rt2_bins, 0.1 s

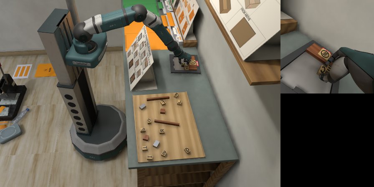R 695 269 45, -2 18 -98, 99 12 0, 22, tips 15 22 124, 15 73 126, 7 45 63. Base. Camera 556 -1000 1172, -10 63 -77, 99 16 0

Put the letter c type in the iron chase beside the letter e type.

0 123 127 129 127 132 128 199 128 128 128 128 128 128 128 129 129 128 128 128
